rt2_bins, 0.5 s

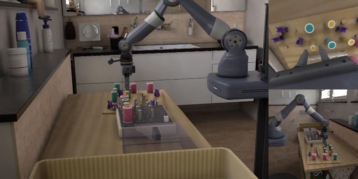R 578 -148 872, 0 0 -100, 0 -100 0, 39. Base. Camera 703 1532 1256, -9 -97 -23, -99 10 -3

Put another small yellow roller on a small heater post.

0 129 129 120 128 128 128 165 128 128 128
